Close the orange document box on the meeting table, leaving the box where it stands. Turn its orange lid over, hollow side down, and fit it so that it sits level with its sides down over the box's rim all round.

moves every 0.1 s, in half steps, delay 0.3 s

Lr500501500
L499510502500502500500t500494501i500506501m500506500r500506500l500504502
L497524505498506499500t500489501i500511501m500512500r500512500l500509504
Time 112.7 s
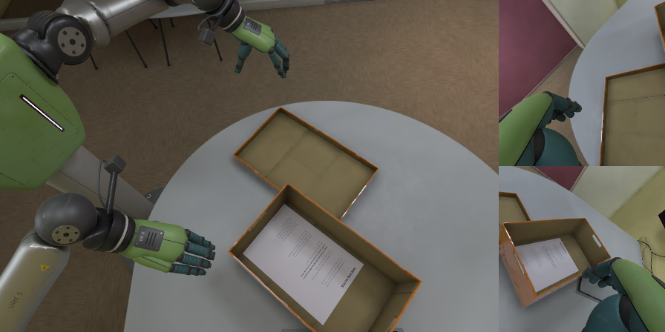C563 R454639275500600500598500482096t515488623i521606624m504606625r487607622l472604602e372624226 L495635383500600500402500518096t515512623i521394624m504394625r487393622l472396602e433622457

L493542510498510496500t500488501i500512501m500512500r500512500
L491558513497514493500t500487500i500512500m500512500r500512500
L490570515497516493500t500488500i500511500m500512500r500512500l501505503
L489578517496518495500t500488500i500511500m500512500r500512500l501510503
L489580517497518493500t500488500i500511500m500512500r500512500l500515502
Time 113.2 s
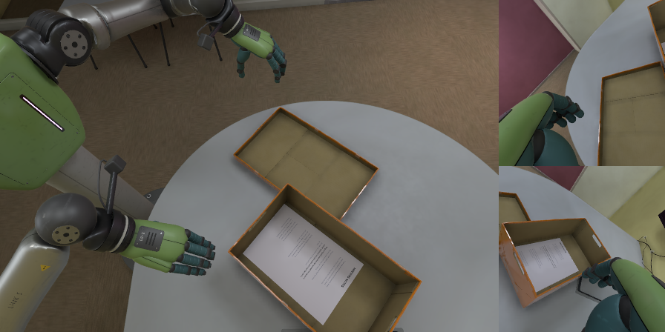C563 R454639275500600500598500482096t515488623i521606624m504606625r487607622l472604602e372624226 L494641385502600499403502524079t515500624i521407626m504406625r488406622l472404606e431631456

L489580517496518492500t500489500i500510500m500511500r500510500l500515501
L487580516496518492500t500490499i500505499m500503499r500505500l500507500
L490580515496518492500t500502500i500502500m500502500
L491580513496520492500t500499500i500502500m500502500r500501500l500502500
L491580513497520493500t501489498i500508499m500504500
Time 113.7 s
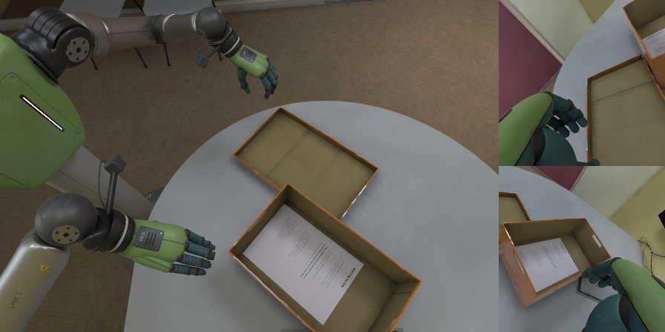C563 R454639275500600500598500482096t515488623i521606624m504606625r487607622l472604602e372624226 L491662389508600494409509540042t515482624i521424626m504425625r488424622l472422609e413653454

L491582513497518493500t500498500i500501500m500502500
L491582511494518494500r500501500
L492580509496518492500m500499500
L494580508496518492500
L496578507497518493500
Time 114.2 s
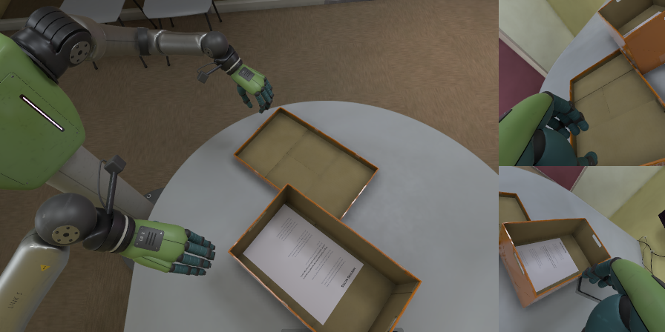C563 R454639275500600500598500482096t515488623i521606624m504606625r487607622l472604602e372624226 L489684392513598488418517555033t515476624i521429625m504427625r488426622l472424609e395663453

L497572505497516493500
L498556503496514495500
L499542502498510496500
L500524500499506497500
L500510500
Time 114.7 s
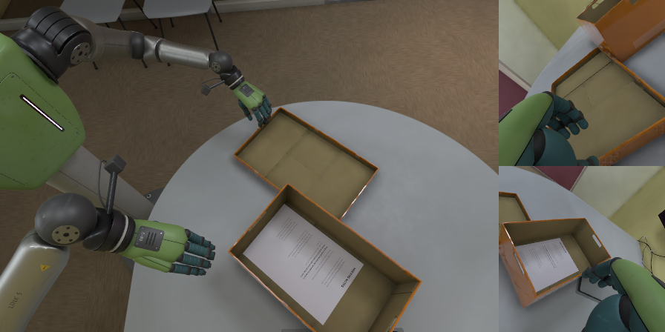C563 R454639275500600500598500482096t515488623i521606624m504606625r487607622l472604602e372624226 L488705394517597482429524566038t515479624i521427625m504426625r488426622l472424609e387665452

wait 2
Lt500499500i500501500r500501500l500501500
L500508500t500495500i500505500m500505500r500505500l500505500
L503518499r500505500l500505500
L503526499t500496500i500505500m500505500r500505500l500505500
L502532501t500496500i500505500m500505500r500505500l500505500
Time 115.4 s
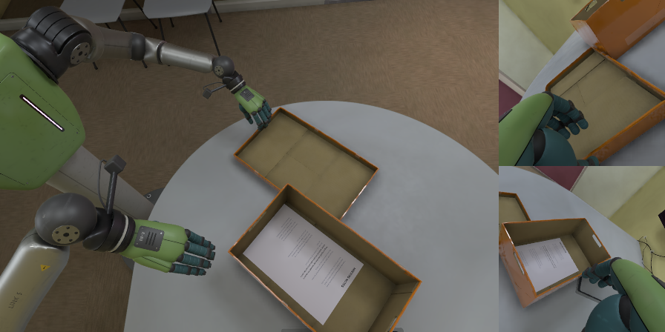C563 R454639275500600500598500482096t515488623i521606624m504606625r487607622l472604602e372624226 L488709394518597481432526569038t515479624i521427625m504426625r488426622l472424609e387666451

L502534501t500496500i500505500m500505500r500505500l500505500
L500532500t500496500i500505500m500505500r500505500l500505500
L500526500t500496500i500505500m500505500r500505500l500505500
L500518500t500496500i500505500m500505500r500505500l500505500
L500510500t500496500i500506500m500505500r500505500l500505500
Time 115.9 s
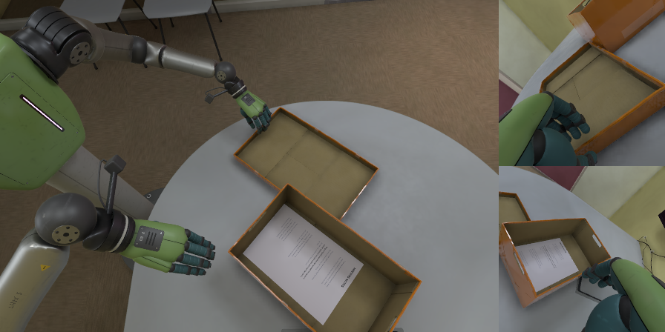C563 R454639275500600500598500482096t515488623i521606624m504606625r487607622l472604602e372624226 L489717394518597481432526569023t515472624i521435625m504435625r488435622l472433609e387668449

Lt500496500i500506500m500505500r500505500l500505500
Lt500496500i500506500m500505500r500505500l501505500
L500500500t500496500i500500499m500505500r500505500l501505500
Lt500495500m500505500r500505500l500505500
Lt500495500i500498500m500504500l500503500
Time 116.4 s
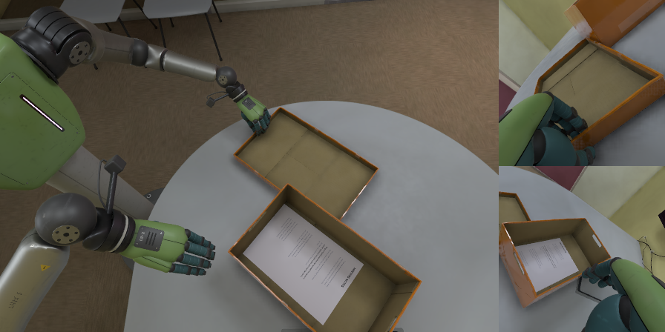C563 R454639275500600500598500482096t515488623i521606624m504606625r487607622l472604602e372624226 L489721394518597481432526569009t515466624i521443626m504442625r488443622l472441609e387669448

Lt500493498i500503499m500502499r500504500l500503500
Lt502478490i499512495m500505496r501504498
Lt505464480i499519491m501509494r501506497l501503499
Lt505461477i499519491m501511494r501507496l502504499
L502496501t505463478i500520491r501506497
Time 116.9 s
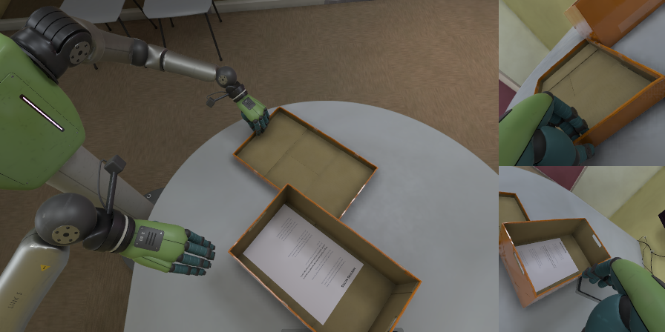C563 R454639275500600500598500482096t515488623i521606624m504606625r487607622l472604602e372624226 L489721394518597481432526569002t515463625i521444625m504448626r487448622l472446610e387669448

L503478502i502521490m500511494l500502499
L504458505t504465479i500523489r501503499
L506434509t502465479
L511416512
L514414514
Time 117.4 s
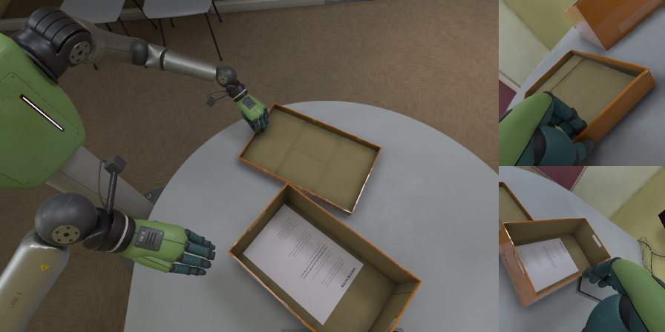C563 R454639275500600500598500482096t515488623i521606624m504606625r487607622l472604602e372624226 L489719394518597481432526569000t518458623i521445625m504449624r488451621l474451609e387668448

L514420514
L511432512
L509452508t501466480i499524488l502501500
L505474503
hold
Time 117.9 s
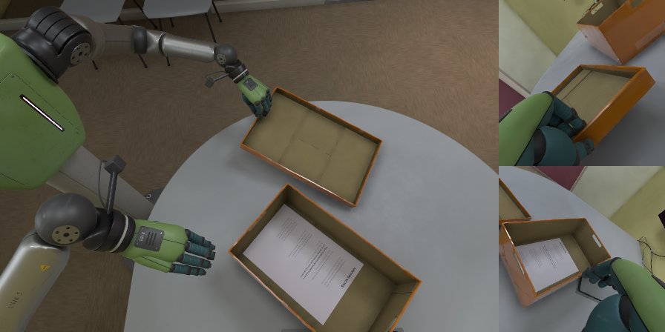C563 R454639275500600500598500482096t515488623i521606624m504606625r487607622l472604602e372624226 L492698398517597481432525569000t518458623i521444625m502449624r488451621l472450608e390661455

hold
L500500500499500497500t500466480i499525487r500502499l500501500
Le496512492
Le493534471
Le491556451
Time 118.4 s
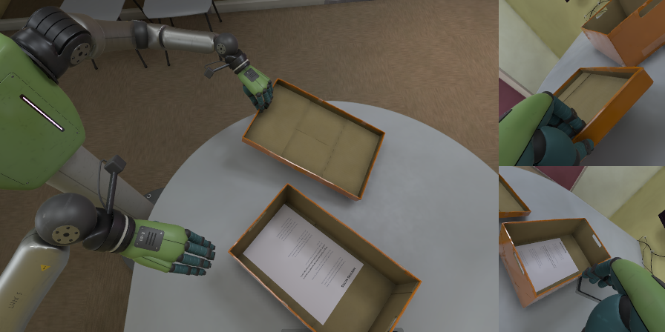C563 R454639275500600500598500482096t515488623i521606624m504606625r487607622l472604602e372624226 L493692399517597481432525569000t518458623i520444625m502449624r488452621l474450609e392659457

Le493564438
L500500500t499466480e496562433
Le499558430
R499500494499500497500 L501490498502500497500e504542443
R495502482500496493500 L503468492506500492500t498467480l501501499e510516473
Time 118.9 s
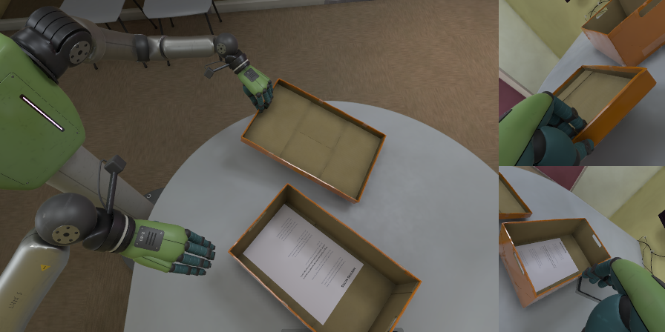C563 R454639275500600500598500482096t515488623i521606624m504606625r487607622l472604602e372624226 L493692399517597482432525569000t518458623i521444625m502449624r488451621l473450609e391668448

R490506467502494487500 L506442487512500486500e516496501
R489512452503492478500 L508418481518500481500e527486513
R487522443503490473500 L509406475522500478500e538482515
R484538444504488472500 L509400472525500476500t497467481l501502499e547476516
R486552452504488469500 L508400469527500474500e554472516
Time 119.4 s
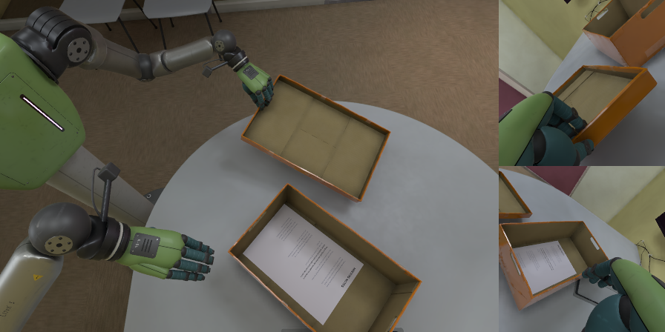C563 R453639271505600500599495485096t515488623i521606624m504606625r487607622l472604602e367626223 L494685398522597487434525570000t517458623i521445625m502449624r488451621l473450609e393676437

R488564463503488466500 L509400465526500472500e564466516
R490568475502488468500 L511402462526500472500e570460513
R494564484503490471500 L508410462527500474500e573454510
R496558492504490476500 L507416461528500473500e574448508
R496544495502492482500 L507420457526500472500t497467481l502503499e575442506
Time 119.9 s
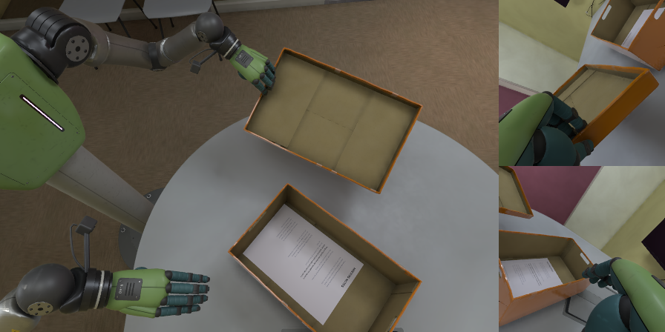C563 R451651258533594505594468495096t515488623i521606624m504606625r487607622l472604602e341639216 L497658391543590510439521576000t517459623i521445625m502449624r488451621l473449609e407669442

R498528499502496487500 L508422455525500473500e575434502
R500514500 L507430457527500474500e573434495
L505436456528500473500t496467482m503511494l503504498e569440486
L505440453526502472500e565452471
L504442450526502472500m501510495e563466455
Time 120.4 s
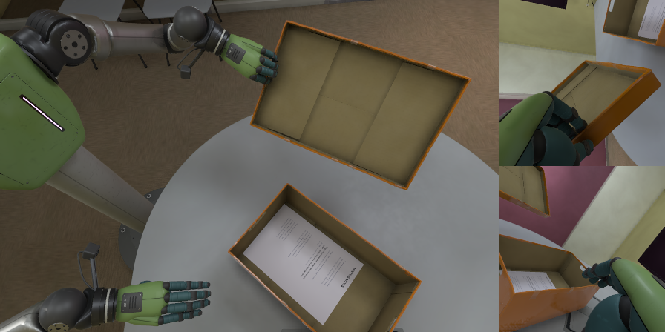C563 R450663256550586510586449501096t515488623i521606624m504606625r487607622l472604602e327648218 L500635380562572532442514581000t517459623i522445625m502449625r488450621l473449609e427653445

L504448450527500474500t496466481m497507497
L503454449527500474500
L503456449528500473500i498521489m500509496
L502458446528502473500m501510494
L502464446528502473500
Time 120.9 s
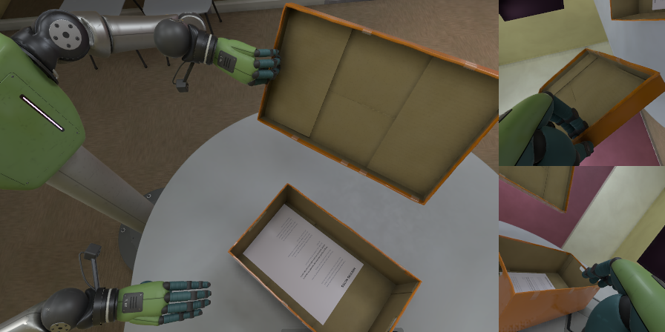C563 R450664256551586510586449501096t515488623i521606624m504606625r487607622l472604602e327648218 L502618368576545548445505583000t516460623i522447624m505448625r488449622l473448609e445641435

L501470448526500472500
L501474448525500473500t499464480i499518490m501509495r501506497l504504498
L500476445527500474500
L501480448527500474500t500463479i499516491
L500484450527500474500
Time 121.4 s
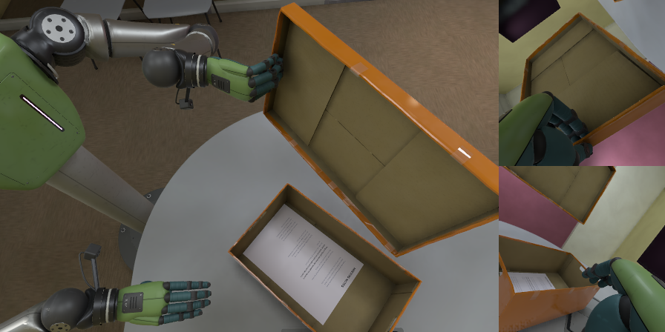C563 R450664256551586510586449501096t515488623i521606624m504606625r487607622l472604602e327648218 L503607355583511555445496583000t514461624i520449624m504449625r487448622l472448609e455640420

L499488447527500474500t501462479i498514493m500508496l502503498e508506462
L500490445528500473500e506506466
L501494448528500473500l500501499
L500496450527500474500
L500500450527502474500t502462479m501510495l500501500
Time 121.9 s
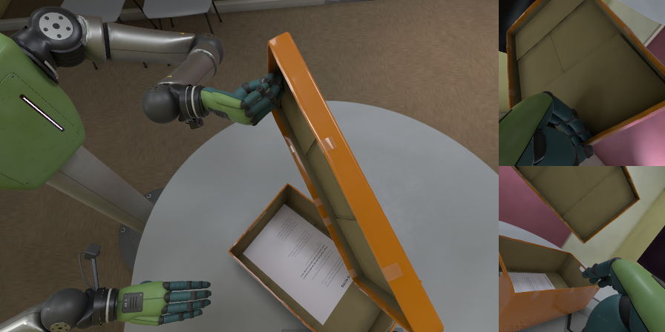C563 R450664256551586510586449501096t515488623i521606624m504606625r487607622l472604602e327648218 L503600340581477554443487581000t514462624i521451623m504448625r487447622l474449608e459639408

L499502447527502474500
L500504450527500474500
L499506454527500474500
L498508456527500474500t503462479i499513493l499502499
L499510454527500474500
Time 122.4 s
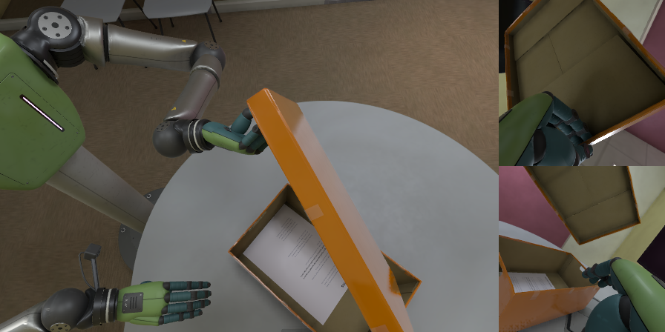C563 R450664256551586510586449501096t515488623i521606624m504606625r487607622l472604602e327648218 L503598325572445543439480576000t513462624i521451623m503448625r487447622l474449608e460640401

L499512451527500474500e505492484
L499516451527500474500
L499518454527500474500i502516492m502511494r501506497l500498501
L498520456527500474500
L497522457527500474500
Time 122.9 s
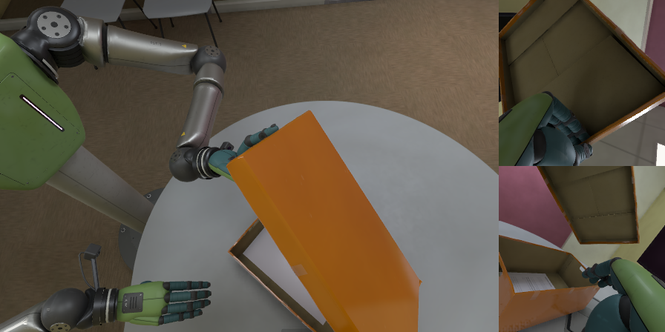C563 R450664256551586510586449501096t515488623i521606624m504606625r487607622l472604602e327648218 L502600311555421525433475570000t513462624i517450623m503448625r487449622l473451607e461639397

L497522457527500474500
L496524459528500473500i499515492m501510495
L498526460528500473500
L497526462527500474500e505488489
L497528462525500476500e505486489
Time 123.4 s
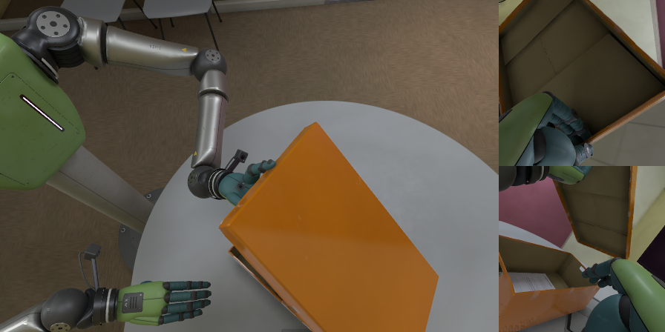C563 R450664256551586510586449501096t515488623i521606624m504606625r487607622l472604602e327648218 L501605298535406502427474563000t514462624i521450623m504448625r487449621l473449608e461638393

L496528466524500478500
L496524473520500480500
L498518482515500484500
L499510487509500489500
L499504494506500494500t503462479i501517492m500509496r500503499
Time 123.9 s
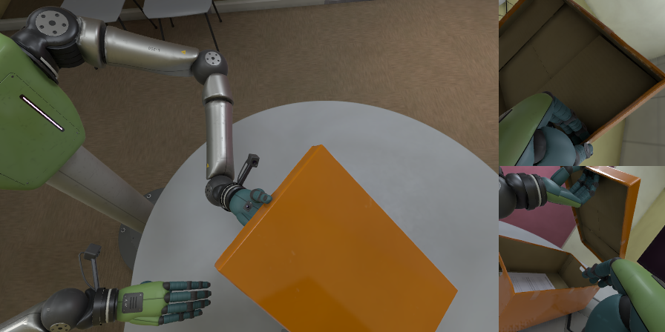C563 R450664256551586510586449501096t515488623i521606624m504606625r487607622l472604602e327648218 L499613287513403477421476557000t514462624i519449623m505448625r488451621l473449608e462636390

hold
hold
hold
hold
L500496500
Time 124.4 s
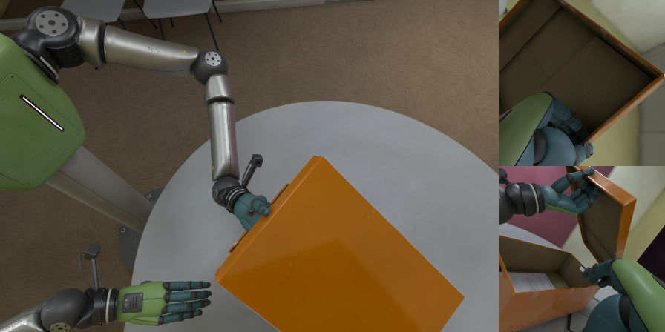C563 R450664256551586511586449501096t515488623i521606624m504606625r487607622l472604602e327648218 L498616283505405468419477555000t515462624i519448624m505448625r487452621l473449608e463635389

hold
hold
hold
L500508500498498499500
L499518497
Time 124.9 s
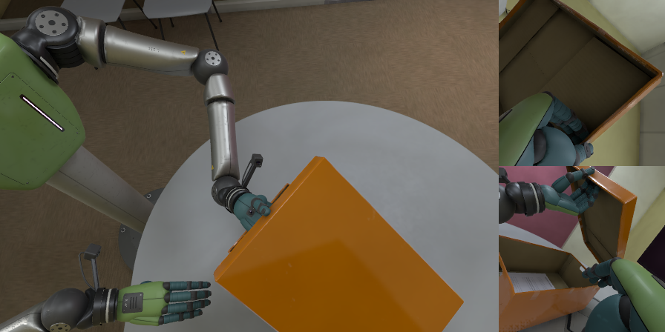C563 R450664256551586511586449501096t515488623i521606624m504606625r487607622l472604602e327648218 L498615283505405468419477555000t515461624i519448624m505449625r487452620l473449608e463635389

L498528496497498498500
L498536496496496499500
L497542493496496499500
L499544494497496498500
L498544496498496499500
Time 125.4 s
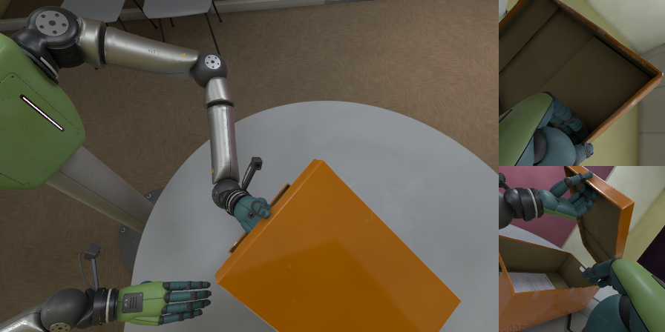C563 R450664256551586510586449501096t515488623i521606624m504606625r487607622l472604602e327648218 L498619283506405469419478554000t515461624i519448624m505449625r487452620l473449608e462637388

L498536499498496499500
L498528499t503462478m499510494r501501500e493510486
L500520500497498498500e496504488
L500510500
Li501519490m502509495
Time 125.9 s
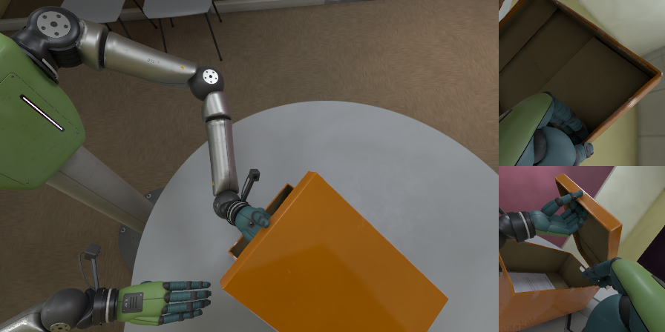C563 R450664256551586510586449501096t515488623i521606624m504606625r487607622l472604602e327648218 L498631282507405471417478551000t515461624i519448624m505448625r487452620l473449608e459644383

hold
hold
L504500505497496501500
L507504507497494501500i500518491
L509506508496492499500
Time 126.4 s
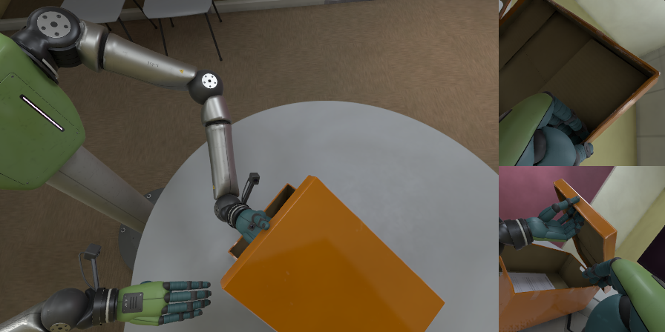C563 R450664256551586511586449501096t515488623i521606624m504606625r487607622l472604602e327648218 L498633282507404472416479550000t515461624i519448624m503449624r488452621l473449608e458644381

L509506511496492499500
L511508512497496501500i499517492m502508496
L513510516496498502500
L519518522489500505500
L522524524483500511500
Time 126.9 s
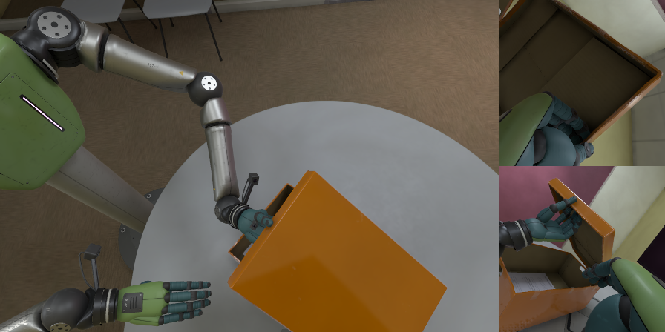C563 R450664256551586511586449501096t515488623i521606624m504606625r487607622l472604602e327648218 L500635284509404474414479546000t516461624i521448624m503450624r488452621l473449608e457646381

L519526522484500513500
L513524516485500512500
L509516508
hold
hold
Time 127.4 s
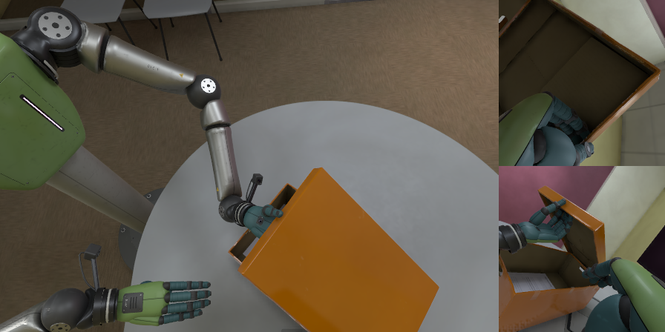C563 R450664256551586511586449501096t515488623i521606624m504606625r487607622l472604602e327648218 L505640290517403483416477548000t516461624i520448624m505449625r488452621l473449608e456649381

hold
L486498507504500508500t500479491i500509496m500504498
L473498516508500513500t500499500i500501500m500501500r500501500
L470504521512500518500t500501500i500499500m500499500r500499500l500499500
L473512518516502523500t500501500i500498500m500498500r500498500l500498500e505492554
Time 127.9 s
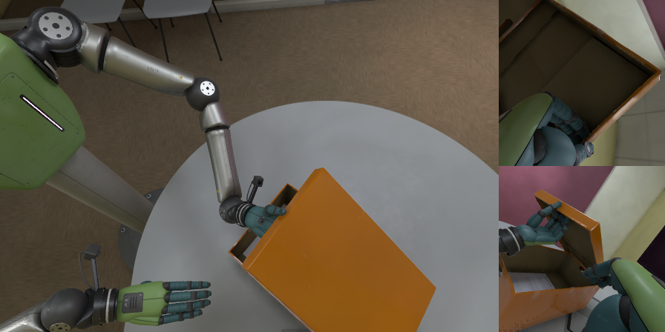C563 R450664256551586511586449501096t515488623i521606624m504606625r487607622l472604602e327648218 L506642291521403486416475549000t516461624i520448624m505449624r488452621l473449608e455650380

L475518517520502528500t500501499i500498500m500497500r500497500l500497500e506488552
L480520516522502529500t500502499i500497500m500497500r500496500l500497500
L486522510522502529500t499508500i500490501m500489501r500490500l499492500
L491522506522502532500t499512501i500482501m500482501r500480501l499485501
L495522504522502532500t499516501i500481501m500476500r499476501l498481501
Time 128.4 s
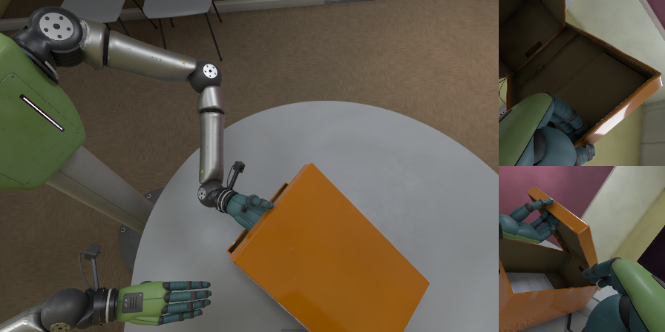C563 R450664256551585511586449501096t515488623i521606624m504606625r487607622l472604602e327648218 L499645295541413472425450544003t516464624i521445624m505447624r488450621l473447608e456649394

L498522503522502529500t500517500i500482500m500474498r500478500l499481501
L502522501522502529500t500518500i500483500m500479498r500486500l500477499
L504522498521502530500t500515500i500485500m499485499r500487500l501481498e513472509
L508524496522502532500i500489499m499496501l502491499
L509526494522502532500i500493500m500502502l501499500
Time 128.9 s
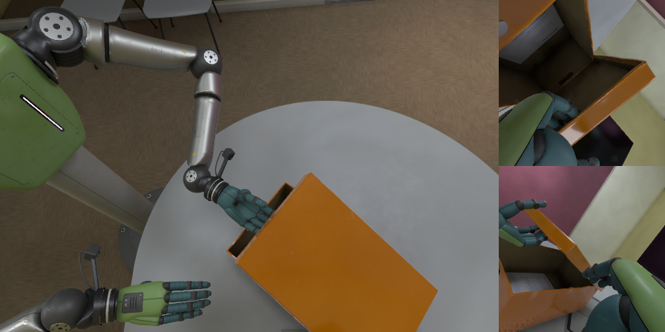C563 R450664256551586511586449501096t515488623i521606624m504606625r487607622l472604602e327648218 L498653296562437454445423532051t515484625i521420626m505416624r488420622l471422610e457645403

L509526494522502532500i500499500
L511526495522502532500i500504500
L512524493522502532500i500505500m500501500
L512524493522502532500
L510524492522502532500i500502500
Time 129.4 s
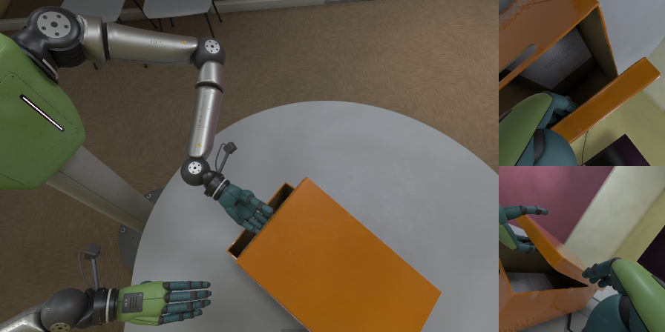C563 R450664256551586510586449501096t515488623i521606624m504606625r487607622l472604602e327648218 L500661294575468443471406515073t515496625i521406625m504410625r487410622l473408608e460638404

L510524492522502532500
L510526492522502532500
L510526492522502532500
L511526495522502532500
L511524495522502532500
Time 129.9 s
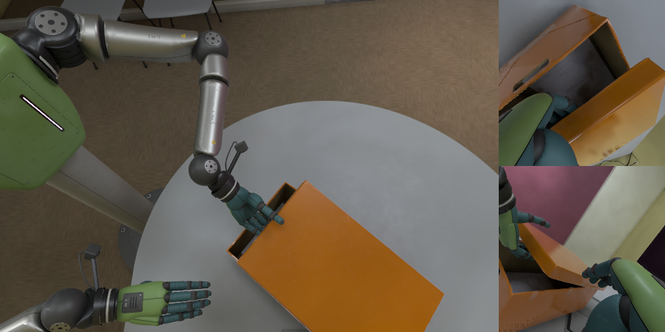C563 R450664256551586510586449501096t515488623i521606624m504606625r487607622l472604602e327648218 L503669292578503438499400494070t515496625i521411625m504411625r487410622l472408608e463630400

L510526492522502532500
L510528492522502532500
L508524491522502532500
L507520493522502532500
L501510498518500527500
